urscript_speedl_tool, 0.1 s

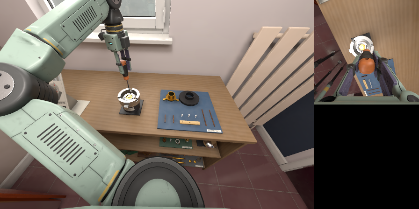R -159 258 469, -1 100 0, 39 0 92, 31. Base. Camera 522, 0 74 67, 100 0 0

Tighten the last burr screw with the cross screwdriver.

speedl(in_tool([0.005, -0.005, 0.000, -0.02, -0.05, 2.21]), a=5)
rq_move(209)
set_base([0.000, 0.000, 0.00])
